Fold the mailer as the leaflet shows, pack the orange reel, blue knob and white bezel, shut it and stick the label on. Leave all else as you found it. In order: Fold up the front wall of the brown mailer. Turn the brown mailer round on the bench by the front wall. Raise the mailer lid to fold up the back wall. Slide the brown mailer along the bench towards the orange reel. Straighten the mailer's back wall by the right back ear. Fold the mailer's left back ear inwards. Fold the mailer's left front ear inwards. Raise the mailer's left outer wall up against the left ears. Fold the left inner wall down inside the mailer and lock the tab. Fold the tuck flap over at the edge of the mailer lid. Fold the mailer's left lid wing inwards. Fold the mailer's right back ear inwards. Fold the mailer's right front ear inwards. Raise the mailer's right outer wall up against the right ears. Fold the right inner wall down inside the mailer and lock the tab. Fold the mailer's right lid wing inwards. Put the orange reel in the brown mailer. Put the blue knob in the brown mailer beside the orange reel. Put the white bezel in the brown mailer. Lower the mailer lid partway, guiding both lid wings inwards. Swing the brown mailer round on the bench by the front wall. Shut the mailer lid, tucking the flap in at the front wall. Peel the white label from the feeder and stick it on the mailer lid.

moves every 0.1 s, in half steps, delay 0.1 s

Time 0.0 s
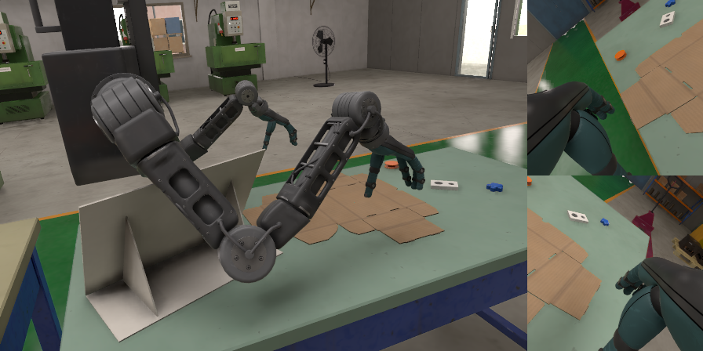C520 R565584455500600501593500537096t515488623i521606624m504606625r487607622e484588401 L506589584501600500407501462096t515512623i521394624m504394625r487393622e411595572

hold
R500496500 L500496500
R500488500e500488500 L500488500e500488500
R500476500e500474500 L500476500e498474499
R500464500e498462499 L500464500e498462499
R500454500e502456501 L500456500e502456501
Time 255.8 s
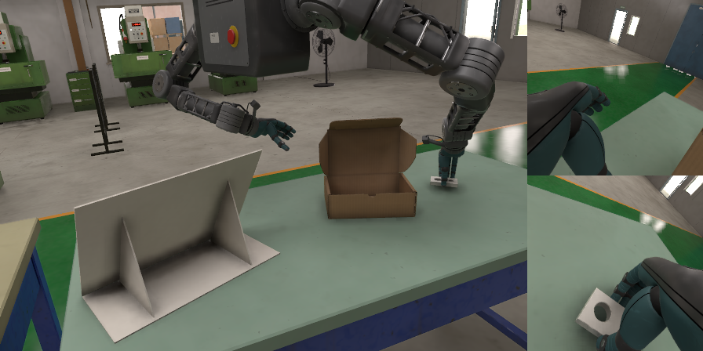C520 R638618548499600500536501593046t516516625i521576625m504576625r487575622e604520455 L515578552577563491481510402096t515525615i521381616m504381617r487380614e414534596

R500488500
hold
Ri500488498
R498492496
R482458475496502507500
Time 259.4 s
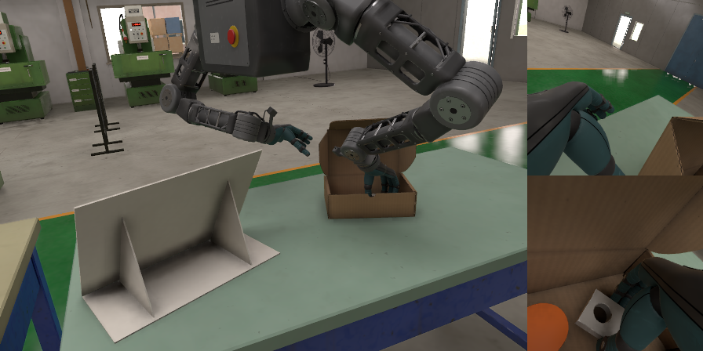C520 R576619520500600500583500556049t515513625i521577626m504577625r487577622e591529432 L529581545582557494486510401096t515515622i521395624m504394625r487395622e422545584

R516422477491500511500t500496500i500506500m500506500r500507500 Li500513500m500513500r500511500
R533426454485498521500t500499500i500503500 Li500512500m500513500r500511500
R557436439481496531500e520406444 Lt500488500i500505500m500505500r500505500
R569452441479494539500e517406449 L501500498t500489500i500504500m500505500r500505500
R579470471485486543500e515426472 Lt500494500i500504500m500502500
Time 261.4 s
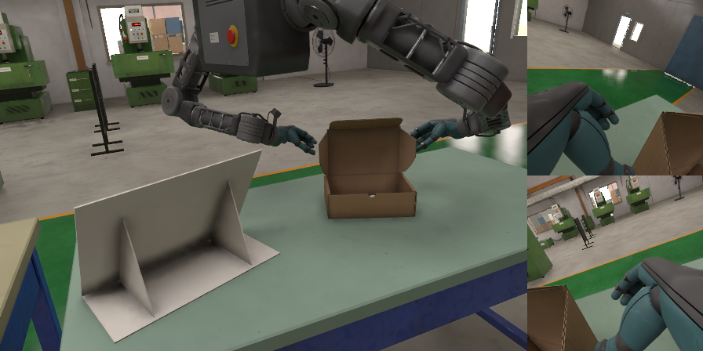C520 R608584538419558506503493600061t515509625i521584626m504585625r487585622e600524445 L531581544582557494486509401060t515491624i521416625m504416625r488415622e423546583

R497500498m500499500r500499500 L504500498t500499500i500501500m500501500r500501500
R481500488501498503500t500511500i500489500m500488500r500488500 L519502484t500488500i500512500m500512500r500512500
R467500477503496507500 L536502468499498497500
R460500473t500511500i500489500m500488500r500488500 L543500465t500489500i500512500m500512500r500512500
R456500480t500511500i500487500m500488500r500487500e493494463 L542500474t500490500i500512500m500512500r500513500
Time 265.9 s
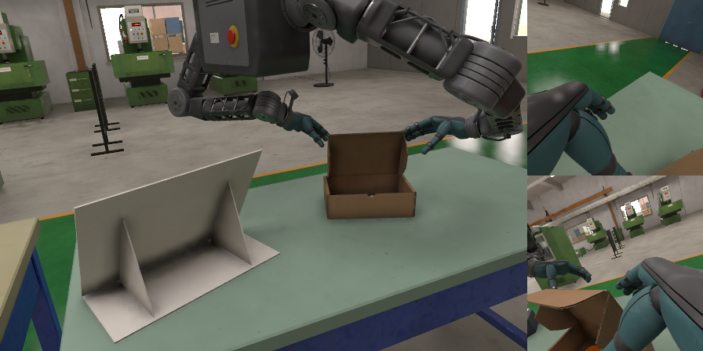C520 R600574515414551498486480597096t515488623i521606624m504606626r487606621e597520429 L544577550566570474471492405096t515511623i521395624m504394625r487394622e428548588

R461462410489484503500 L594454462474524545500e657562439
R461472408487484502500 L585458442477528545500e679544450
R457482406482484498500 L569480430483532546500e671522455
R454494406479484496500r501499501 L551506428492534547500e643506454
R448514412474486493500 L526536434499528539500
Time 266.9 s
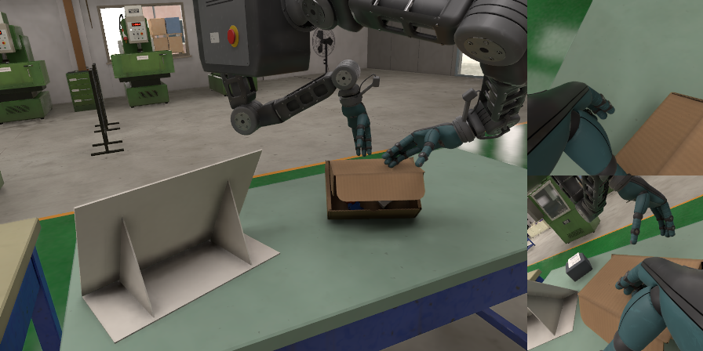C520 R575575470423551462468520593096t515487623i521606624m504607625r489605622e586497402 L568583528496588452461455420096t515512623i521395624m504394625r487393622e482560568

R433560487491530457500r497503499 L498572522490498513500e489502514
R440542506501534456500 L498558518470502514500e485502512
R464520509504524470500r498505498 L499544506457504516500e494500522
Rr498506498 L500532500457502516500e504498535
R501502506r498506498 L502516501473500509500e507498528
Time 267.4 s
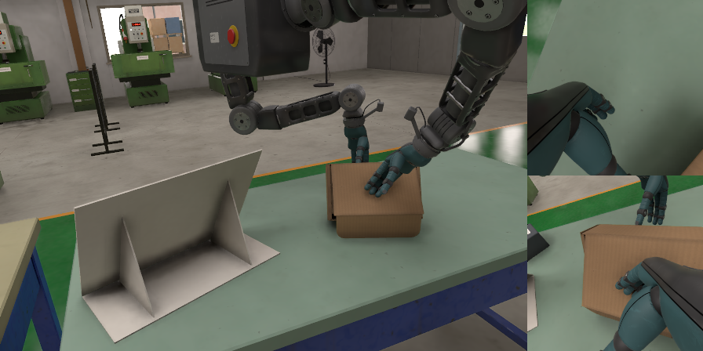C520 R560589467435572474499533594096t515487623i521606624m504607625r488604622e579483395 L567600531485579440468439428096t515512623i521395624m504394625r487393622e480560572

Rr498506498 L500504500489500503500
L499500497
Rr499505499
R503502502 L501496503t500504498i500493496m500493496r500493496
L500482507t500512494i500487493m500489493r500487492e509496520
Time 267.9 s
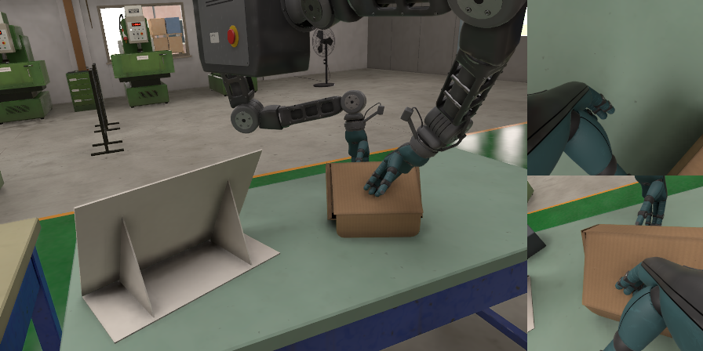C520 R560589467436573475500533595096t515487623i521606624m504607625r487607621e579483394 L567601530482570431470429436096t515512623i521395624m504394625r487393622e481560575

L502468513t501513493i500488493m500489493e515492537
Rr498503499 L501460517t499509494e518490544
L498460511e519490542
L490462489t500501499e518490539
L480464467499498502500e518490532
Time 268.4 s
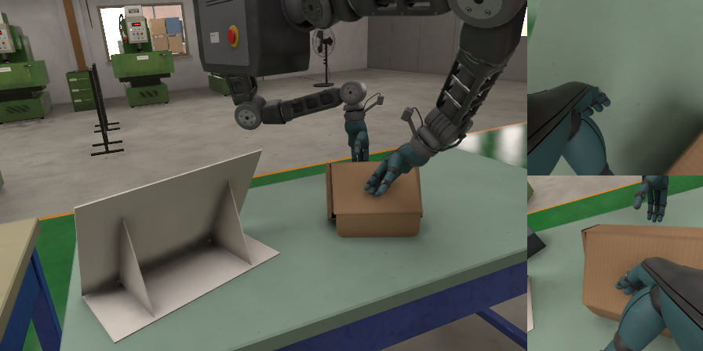C520 R560589467436573475500532595096t515487623i521606624m504607625r488608621e579483394 L567594533482570431470430436096t515525616i521381617m504381618r487380614e484558583

L473466455496496502500e517488529
L473466453496494502500e519488526
Rr498502500 L474466454496494502500e523486524
L474468454e527486521
L482480453e531486514
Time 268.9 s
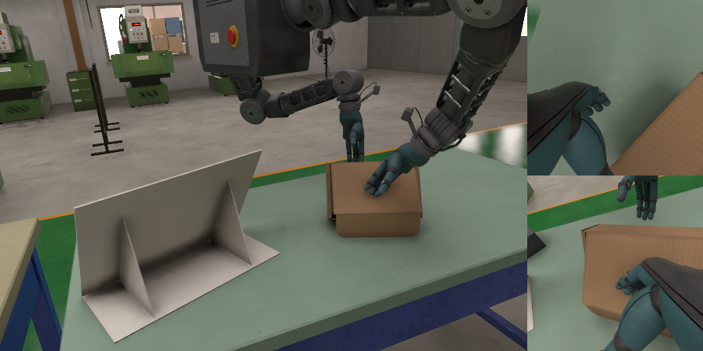C520 R560589467436573475500532595096t515487623i521606624m504607625r488608621e579483394 L561584522484569429473428436096t515525616i521381616m504381618r487380614e489555591

L491494454e533488504
L496502453e533490497
R503500502 L497506458e522494490
R503496511 L498510480497500501500e506500494
R505490522 L500516504e492502505
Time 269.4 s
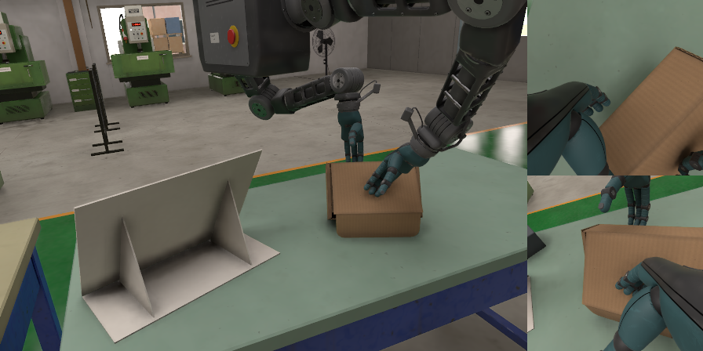C520 R560589467436573475500532595096t515487623i521606624m504607625r487607622e579483394 L558582511484568429474427436096t515525616i521381616m504381618r487380614e497552591

R505486534 L502524527497500501500e483500520
R505484541r499502499 L504526535494500501500
R505486541 L504530540493500503500
R505488541 L504532540494500501500
R504490543 L505536538494500501500
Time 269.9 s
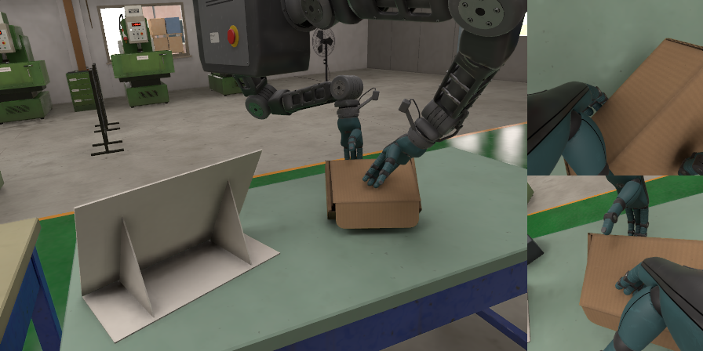C520 R561585475436573475500532595096t515487623i521606624m504607625r487608621e580486396 L558588515483565426475424440096t515525616i521381616m504381618r487380614e493552596

R504494540r499501499 L503534533494500501500
R501496524 L502520520
L500508507
R500500500
Rr500501500 L501500498500500500500
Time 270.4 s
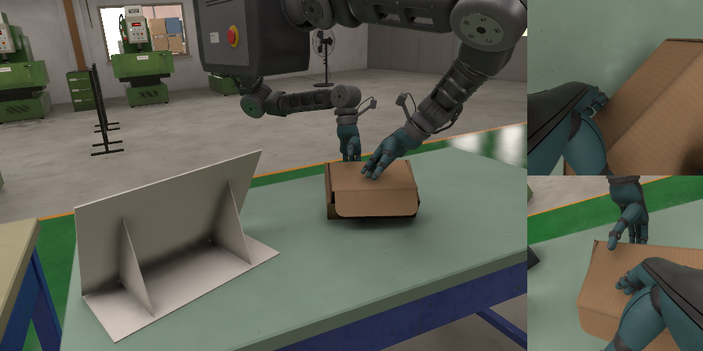C520 R562584483436573475500532595096t515487623i521606624m504607625r487608621e582491398 L559595522482562424475422442096t515525616i521381616m504381618r487380614e489552600

R501502503 L501502503
R502502513r500500501 L504520512497500501500i500501500
R501502524 L507538523494500501500
R502502534 L505542526493500503500
R503504537 L502536520494500501500
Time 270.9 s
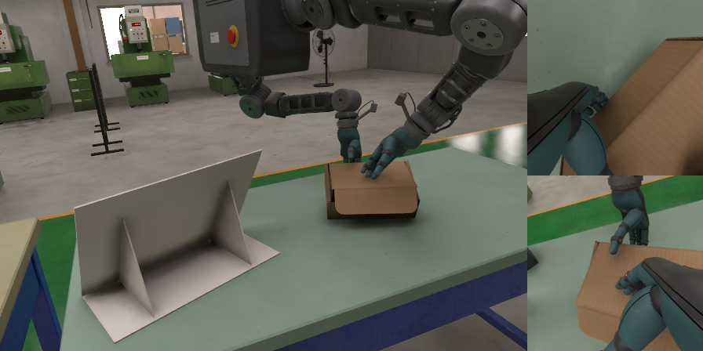C520 R562584485436573475500532595096t515487623i521606624m504607625r488608621e583494399 L560597523482561423476421443096t515525616i521382616m504381618r487380614e488552600

R502506534 L501528510494500501500
R502508532r499499500 L502522508494500501500
R503508530 L502518515
R504510528e515520521 L501516522497500501500
R502510523 L502510515i500501501
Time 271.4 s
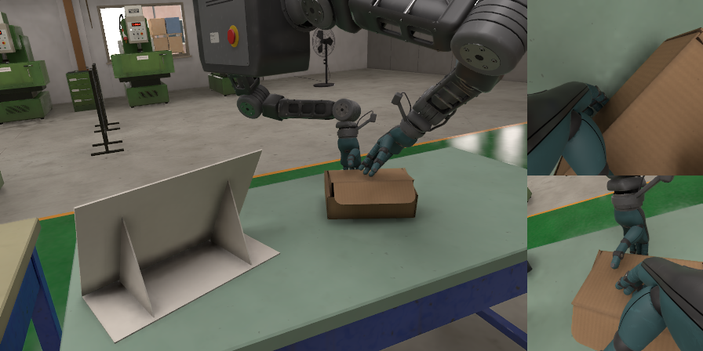C520 R562585494436572475500532595096t515487623i521606624m504607625r488606622e586501404 L560605527481557420477418448096t515525616i521381616m504381618r487380614e486552601

R503508518
R500506512 L500500493
R500504507r499501500 L497500489
R500496504 L498500499
R500486500 L499498509i500501500
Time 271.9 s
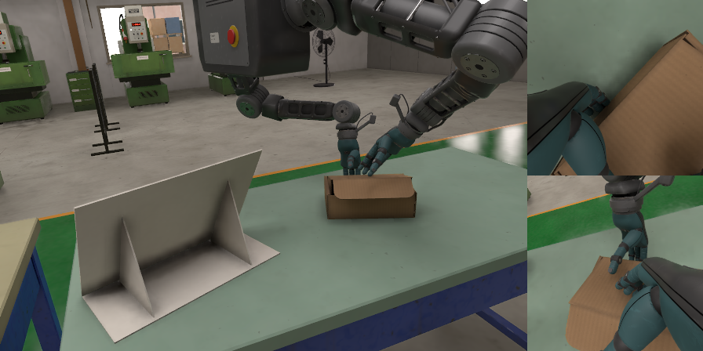C520 R563587499436573475500532595096t515487623i521606624m504607625r488606622e588505407 L561607529481556419477418448096t515525616i521380616m504381618r487380614e485552601

R499472497 L500492519
R499460494 L501484524
R498448487 L504474531e500486526
R498440477 L504466535
R496434465r500498500 L505466541
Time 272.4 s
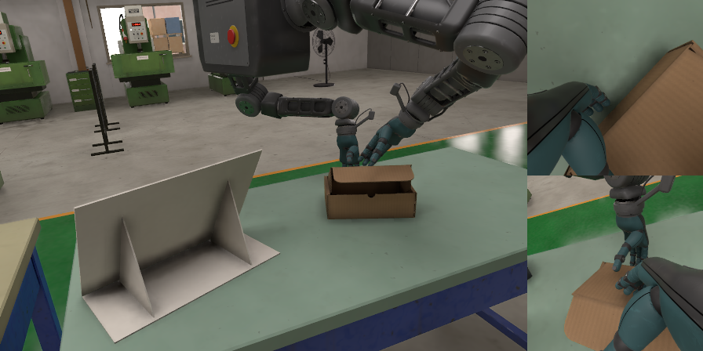C520 R563580499436573475500532595096t515487623i521606624m504607625r487608621e587500405 L561605533481556419477418448096t515525616i521381616m504381618r487380614e484551605

R495432450 L503472537
R493442435 L503480530
R492458429 L504488521
R494478452 L500494512
Rr501501500 L500498504
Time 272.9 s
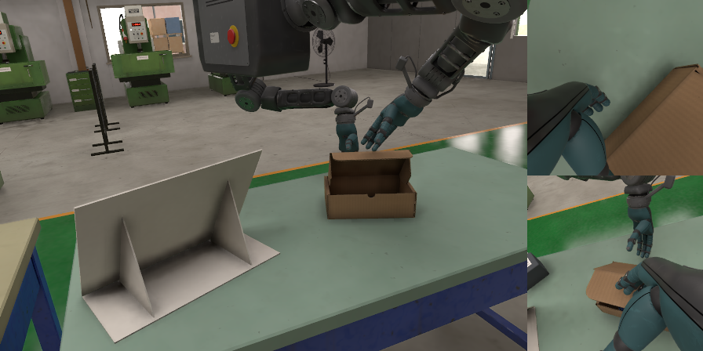C520 R562563484436573475500532595096t515487623i521606624m504607625r487606621e578480394 L562597543481556419477418448096t515525616i521381616m504381618r487380614e483548610

hold
hold
R504522482505500503500t500505502i500495501m500494500r500493500 L503500530
R508546465511500505500t500511502i500488501m500488500r500488500 L506502562
R508558460516500505500i500488501m500488500r500488500 L508502582
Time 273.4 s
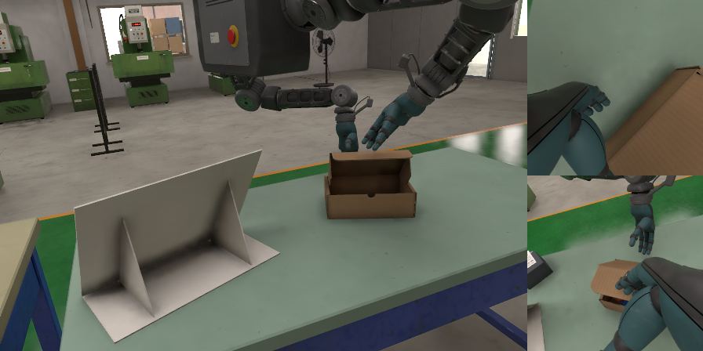C520 R562564481435572476500531595096t515488623i521604625m504605625r488605621e577477393 L562597545481556419477417448096t515525616i521381616m504381618r487380614e483547612

R508560465516500505500t500512501i500489500m500488500r500488500 L506500579
R508562468515502502500t500508500i500489500m500488500r500487500 L507500577
R507564474518504502500i500489500m500488500r500488500 L506500574
R507566485519506500500t500503498i500489500m500488500r500488500 L504500547
R507566497520508498500t500508500i500489500m500488500r500488500 L501500517
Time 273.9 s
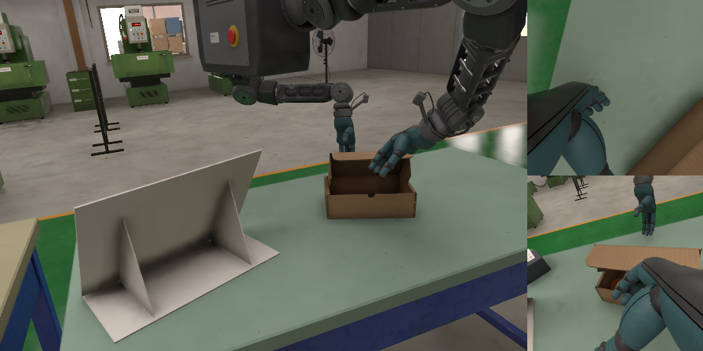C520 R564580472432573488501517599066t515504625i521584626m504585625r488584621e577479393 L564597566481556419477418448096t515525616i521381616m504381618r487380614e480542619

R506560513523512498500t500511500i500489500m500488500r500489500
R507552530523514498500t500511500i500494500m500495500r500495500
R508540556522518499500t500510500i500496500m500496500r500497500
R508530575521520501500m500499500
R508528582517520506500t501507499i500494499m500496499
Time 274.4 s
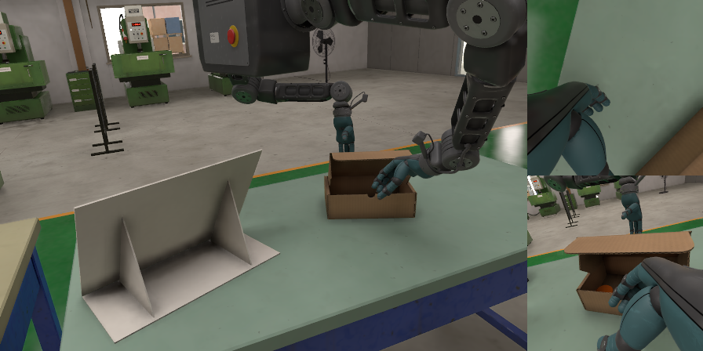C520 R565595479433573510512497599039t515517625i521571626m504571626r488571621e581491397 L564597568481556419477418448096t515525616i521381616m504381618r487380614e479542620

R510530579514516508500t500504500i500499500m500499500
R512536557504506493500t500508498i500496499m500498499
R514542530496496469500t501515497i500493498m500496499
R518550516490490456500t500501500i500502500m500501500
R519552514490492456500
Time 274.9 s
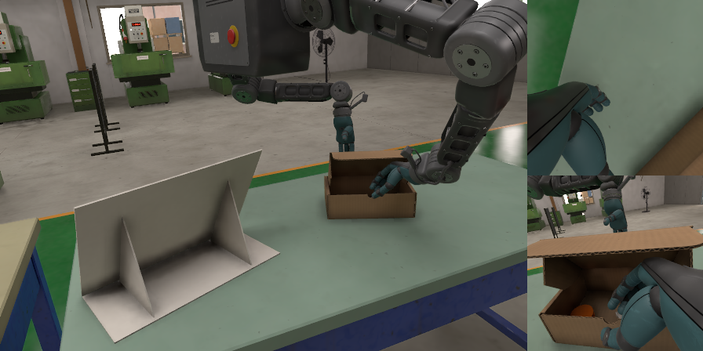C520 R568604496438576522520489597022t515529623i521564624m504567625r488570621e584505403 L564597568481556419477418448096t515525616i521381616m504381618r487380614e479542620

R513534513493496472500t499493502
R505512503497498489500
hold
Rt500499500
hold
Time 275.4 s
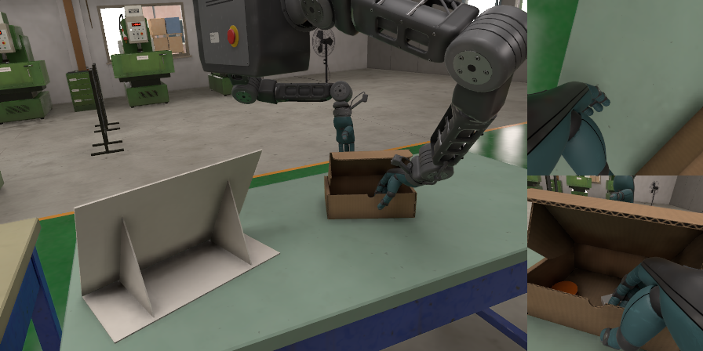C520 R572612498455588515514490599030t515525625i521569625m504569625r488570621e585507405 L564597568481556419477418448096t515525616i521381616m504381618r487380614e479542620

hold
Rt500506500i500496500m500496500r500495500
Rt500505500
Rt500505500i500495500m500495500r500495500
Rt500504500i500495500m500495500r500495500
Rt500504500i500495500m500495500r500495500
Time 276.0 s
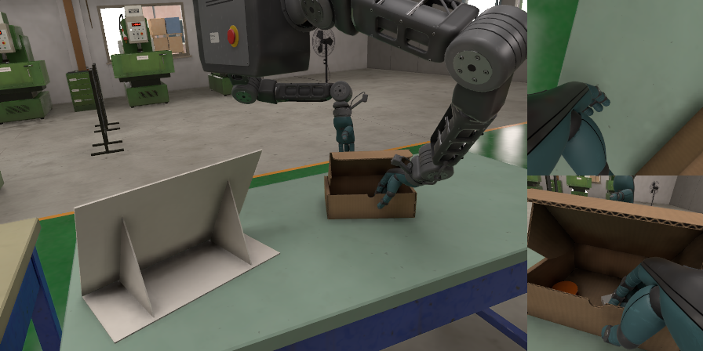C520 R572612498455588515514490599022t515529624i521566625m504566625r488566621e585507405 L564597568481556419477418448096t515525616i521381616m504381618r487380614e479542620

Rt500504500i500495500m500495500r500495500
Rt500505500i500495500m500495500r500495500
Rt500505500i500495500m500495500r500495500
Rt500505500i500495500m500495500r500495500
Rt500505500i500495500m500495500r500495500
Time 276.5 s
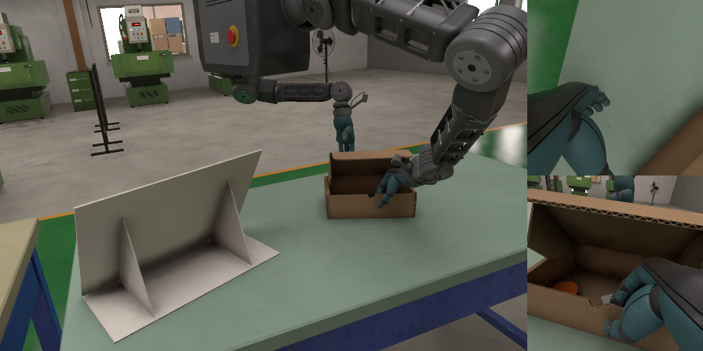C520 R572612497455588515514490599007t515536625i521557625m504557625r488557622e585507405 L564597568481556419477418448096t515525616i521381616m504381618r487380614e479542620

Rt500505500i500495500m500495500r500495500
Rt500502499i500498499m500499499r500499500
Rt501514494i499492496m501497497r500497499
R498502499t503527487i499486493m501494496r500495498
Rt505534482i498481491m501491495r501494497
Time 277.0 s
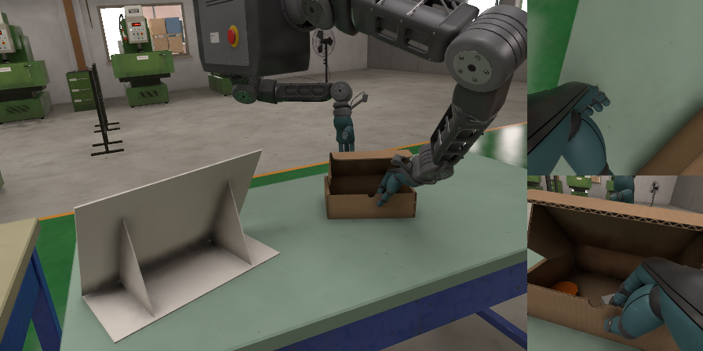C520 R572612498455588515514490599000t515539624i521553625m504554625r488554622e585507405 L564597568481556419477418448096t515525616i521381616m504381618r487380614e479542620

Rt504532483
Ri497482491m500491496r501494497
Rt504532483
Rr501495498
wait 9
R502486508491500504500
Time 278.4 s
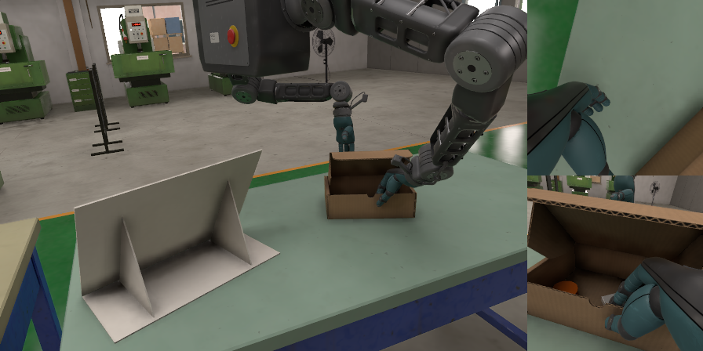C520 R571612498455588515514490599000t515541624i521552625m504553625r488553622e585507405 L564597568481556419477418448096t515525616i521381616m504381618r487380614e479542620

R504474517481500505500
R508468521478502505500
R508470521477502507500
R506470520477502507500
R508468521477500507500
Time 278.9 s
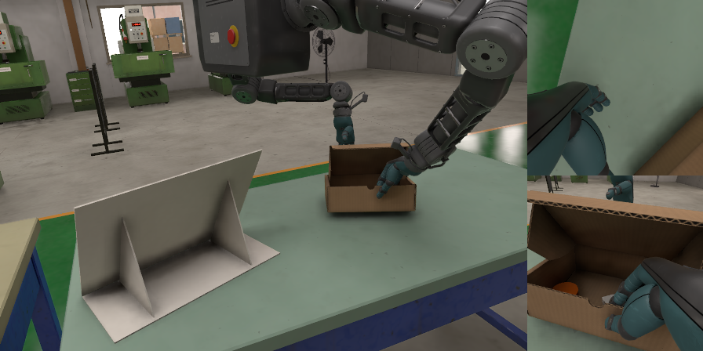C520 R572606501451587503514505599000t515541624i521552625m504553625r488553622e591502409 L564597568481556419477418448096t515525616i521381616m504381618r487380614e479542620

R508470521477500507500
R508470521477502507500
R508470521477502507500
R507472519478500505500
R504482512486500503500
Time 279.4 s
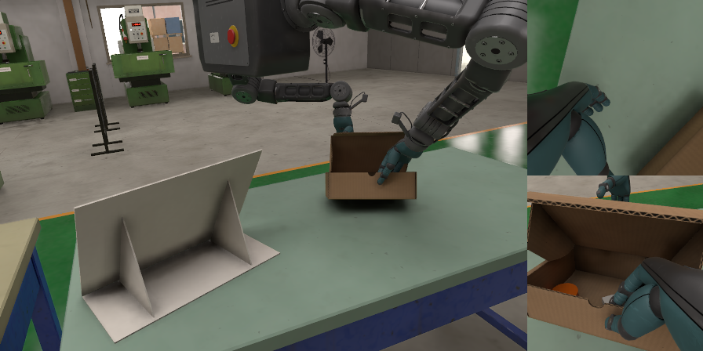C520 R574598506446583485513526596000t515541624i521553625m504553625r488553622e597500415 L564597568481556419477418448096t515525616i521381616m504381618r487380614e479542620

R501492503
hold
hold
hold
R501492510492502502500
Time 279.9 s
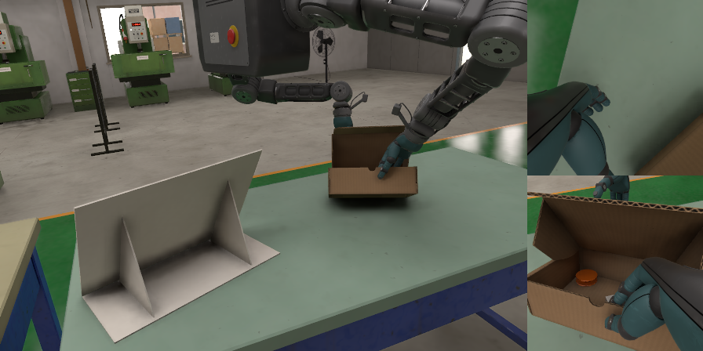C520 R574595507445581480512532594000t515541624i521553625m504553625r488552621e598500417 L564597568481556419477418448096t515525616i521381616m504381618r487380614e479542620

R504484521483502504500
R505480526481500505500
R505482522483498504500
R503490514489500503500
hold
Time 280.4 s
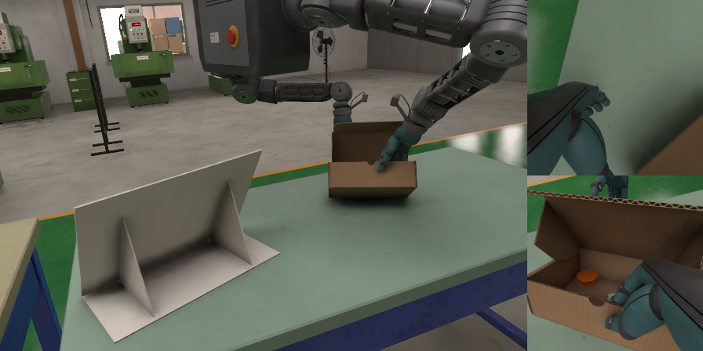C520 R575592511443577470511543590000t516541624i521553625m504552624r488551621e602500424 L564597568481556419477418448096t515525616i521381616m504381618r487380614e479542620

hold
hold
R504494509493500500500e512494519
R505488519485500502500t504531484i498480490m501493496r500496498
R505484526482500503500
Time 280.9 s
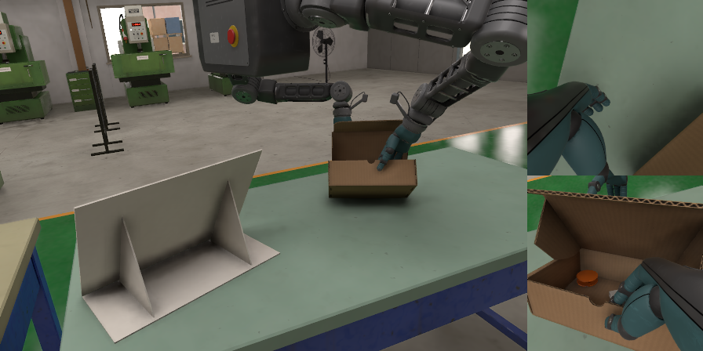C520 R575591512443575467511547588000t516541624i521553625m504552624r488552621e603500426 L564597568481556419477418448096t515525616i521381616m504381618r487380614e479542620

R504486524483500501500
R502492515
R501496506497500501500
hold
hold
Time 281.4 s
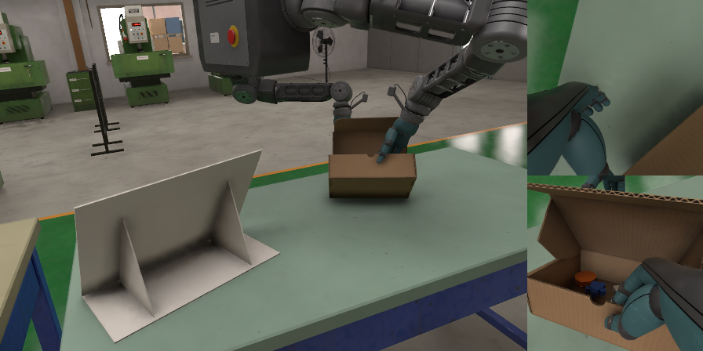C520 R576588516442570459510556582000t516541624i521554625m504552624r488551621e607500434 L564597568481556419477418448096t515525616i521381616m504381618r487380614e479542620

R496508488509500496500
R492516474519500495500
R491526461528500493500
R489532460532500494500
R488536462533500492500
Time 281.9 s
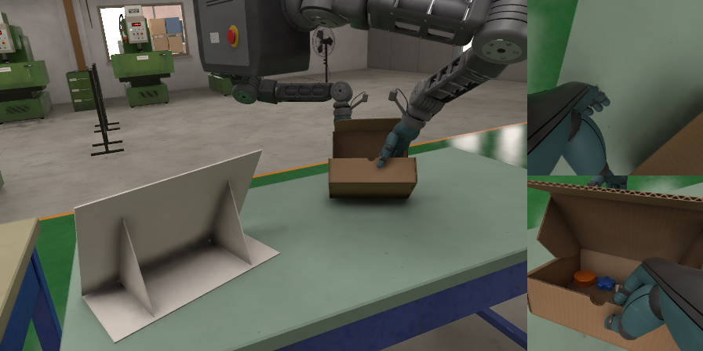C520 R575591512444576467512546588000t516541624i521553625m504552624r488551621e604500426 L564597568481556419477418448096t515525616i521381616m504381618r487380614e479542620

R489538465533500492500
R488540469535500493500
R488542474536500491500
R488544478533500492500t503532483m500495498r500498499
R489542484530500493500
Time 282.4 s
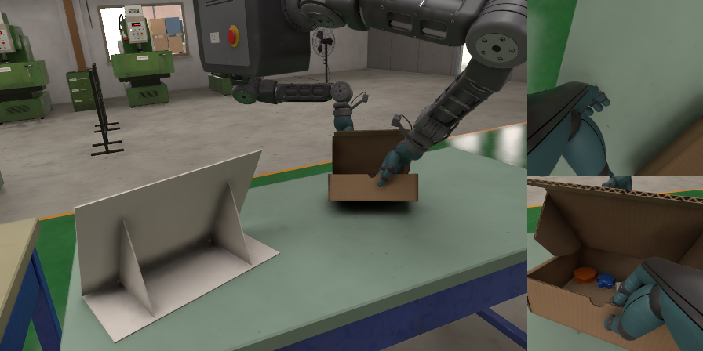C520 R573600502449586491514518597000t516540624i521552625m504552624r488550621e594500412 L564597568481556419477417448096t515525616i521381616m504381618r487380614e479542620

R494538482528500493500
R498534480525500494500
R498530485520500494500
R499522490517500496500
R500512496
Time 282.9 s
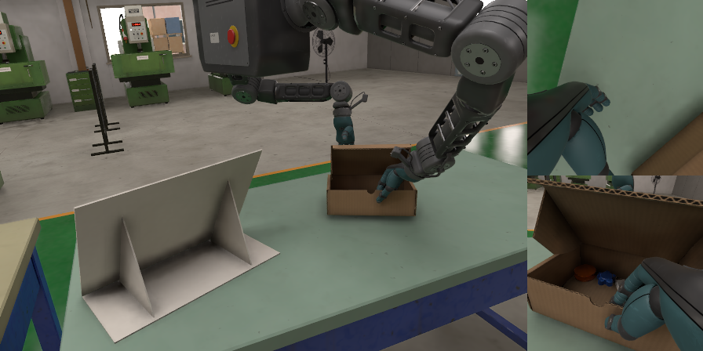C520 R572610498454588512514494599000t516541624i521553625m504552625r487552621e587505406 L564597568481556419477418448096t515525616i521381616m504381618r487380614e479542620

R500504500504500498500
hold
hold
Rt502524489i499485493m501495497 L513490459503506499500t500498502i500505504m500506504r501507504
R498494499500500504500t500509497i500495498m500498499r500499500 L527482418507512497500t500488507i500511507m500512507r501513508
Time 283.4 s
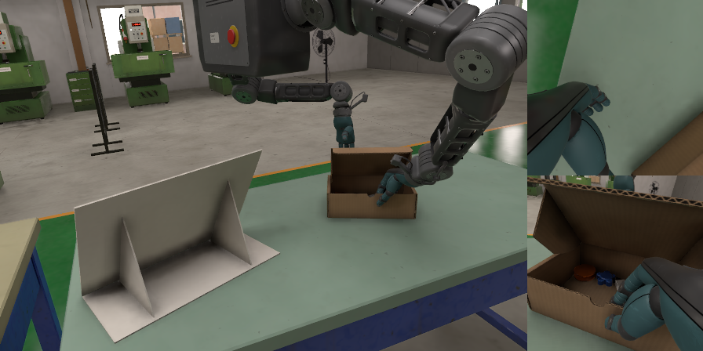C520 R572612498455588516514490598000t515541624i521553625m504552625r487552621e585507405 L564597568481556419477418448096t515525616i521381616m504381618r487380614e479542620

R491470495500506519500t500499500i499501500m500501500r500501500 L533480396510516495500i500512508m500512507
R482444491502510534500t499497500i498503500m500503500r500504500 L527486399512514496500i500506504m500505503r500505503e566508458
R479436480503508537500t500495500i499504500m500505500r500504500 L519498404509512496500t500495502i500501500m499500500r500502501
R483444466500504531500t499484500i500514500m500514500r500517500 L515506415507508497500t500491503i500503501m500501500
R485462448495500516500t499486500i499515499m500514500 L506508448504504498500t500498501i500502501
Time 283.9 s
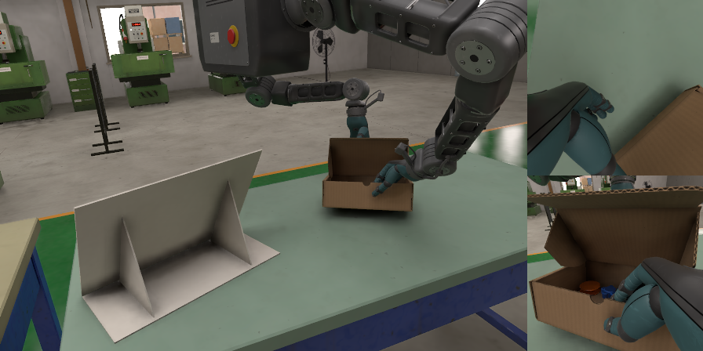C520 R568602496440578519520492598004t516538624i521558626m504555625r487555621e584502402 L570594545473563427468423445096t515513623i521392623m504392624r488392621e494545609

R486478435492494502500t500491500i499513498r500510500 L502504482t500495501i500504502m500503501
R485486432492490498500i499507498m500504501r500504500 Lt500504499i500500501m500501501
R489488434492490498500
R493492458i500499500
R496498483i501497500
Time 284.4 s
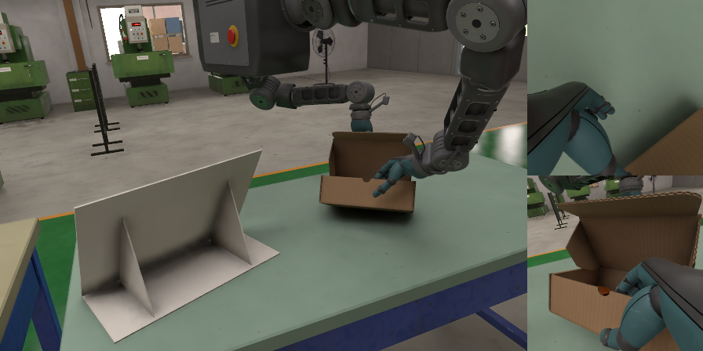C520 R564595480435575511516499599034t515524624i520576624m504570625r487570621e580490396 L571595538473564429466424444096t515511623i521395625m504394625r488393622e497546606

Ri501496501
Ri501495501
Ri500495501
hold
Ri500496500
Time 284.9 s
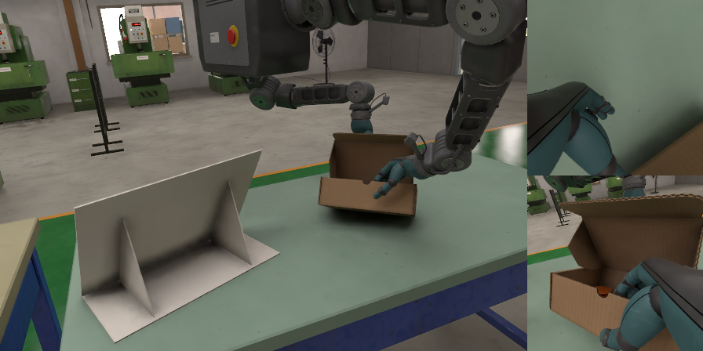C520 R564595477435576510516500599032t515524624i521572625m504570626r487570621e580489396 L571595538473564428466424444096t515512623i521395625m504394626r488393622e497546606

Ri500497499
R494500487498496499500t500491500i500507499m500509499r500509500 L500490493501502498500
R473502453500482496500t500479500i500522499m500517500r501515501 L500458469503502495500
R452504419501468491500t500469500i501537498m500526501r501526502 L501428444505504489500
R439504404500456488500t500474499i501538494m500527500r500523501 L499418433506504487500
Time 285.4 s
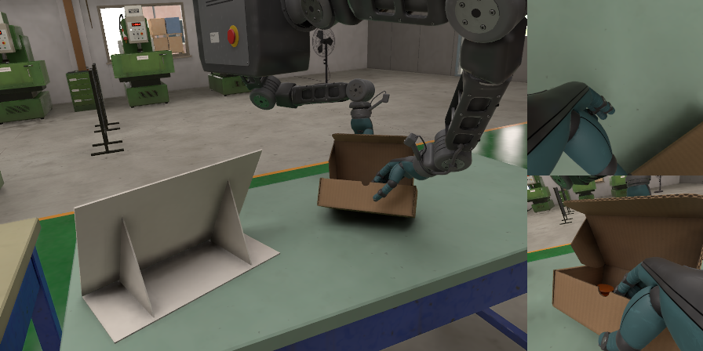C520 R561595474436577507510500599048t515516624i521579625m504578625r487578622e579487395 L571592536473566429465425444096t515512623i521395625m504394626r488393622e498546605

R438506410502448485500t500483498i501526492m500520499r500516499 L498420435507504485500
R445510426505442480500i500506498r500511498 L495422431508506484500e541492476
R451512439509438477500i499493503r500507499 L493438428508506479500e540492473
R461512453510436476500i499490505 L489478430510506476500
R465512465510434476500 L487520438513506475500
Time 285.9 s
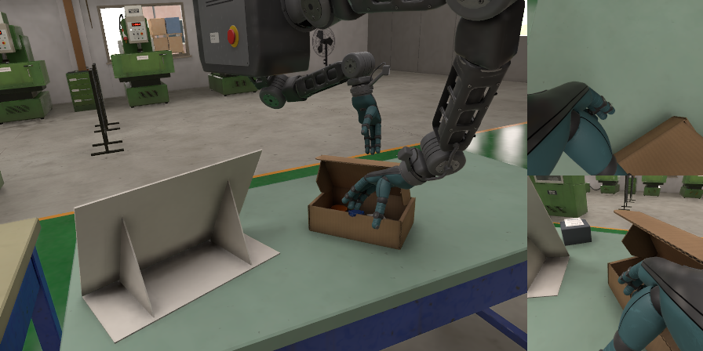C520 R547598451452586483463498593096t515488623i521613621m504606625r488606622e576481393 L571572518481574435451436441096t515512623i521395625m504394626r488393622e507545599

R472512473512436477500 L487552452516506482500
R478512479515436476500 L490568470520506491500
R484512481516436474500 L497576489527506498500
R484512483516436474500 L504578505527508505500e521494478
R486512484516438477500 L510578518513508513500e510496492
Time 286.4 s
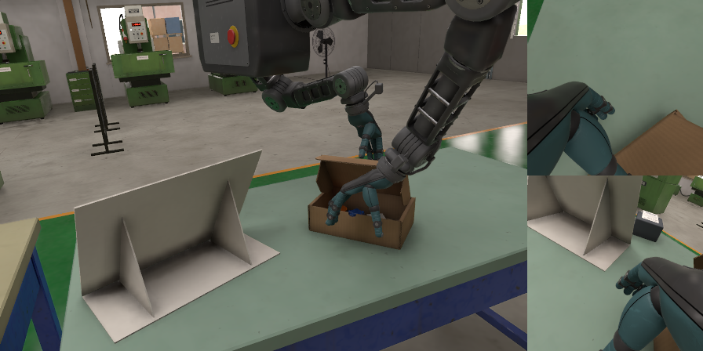C520 R541601444486596476417502556096t515488623i521606624m504607625r488607622e577482393 L568585508488586450440453435096t515512623i521395625m504394626r488393622e510546591

R490512487518438478500 L512574522497506520500e496502502
R491512488519436477500 L505560515482506529500e490506501
R492512486519436477500 L501540503476506528500e494504499
R494510487520436479500 L500518500485502517500
R494510487520438479500 L500504500494500506500
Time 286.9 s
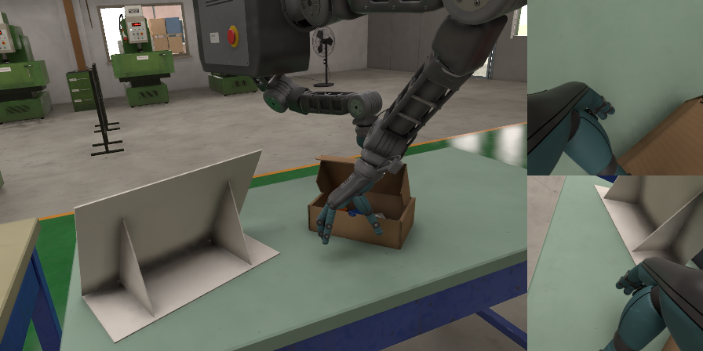C520 R539604440517598494402517504096t515488623i521606624m504607625r488607622e576484393 L569602511468579448446440441096t515512623i521395625m504394626r488393622e510546590

R494508487520438479500 L500500500
R497506489520436479500
R499504490519436481500
R499502490519436481500
R501498491519436481500
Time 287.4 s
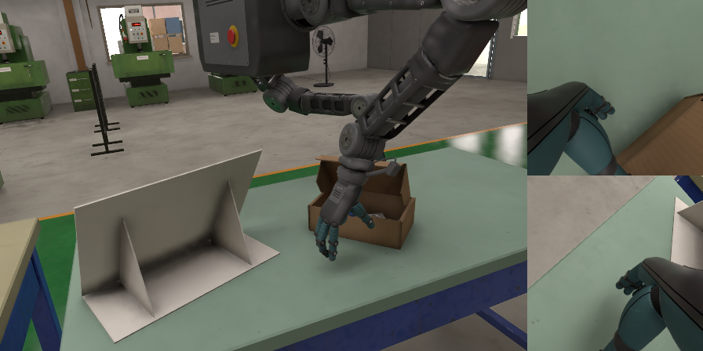C520 R538606439529592527419538455096t515488623i521606624m504607625r488607622e576484393 L569602511466577446448437443096t515512623i521395625m504394626r488393622e510547590

R501496494516434482500
R503494495516434482500
R502494497518436483500
R502492497518436483500
R503490499518434483500e493480496
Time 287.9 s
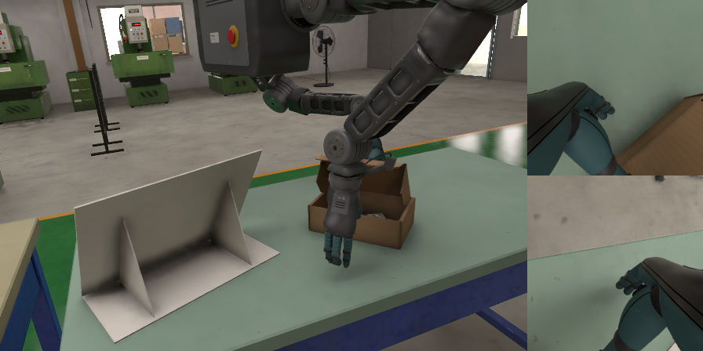C520 R538605438520582553459557428096t515488623i521606624m504607625r488607622e575481392 L569602511466577446448437443096t515512623i521395625m504394626r488393622e510547590

R503490499516434482500e491480495
R504490500516436482500
R502488501515436483500
R503486502514434485500
R505488503515434483500
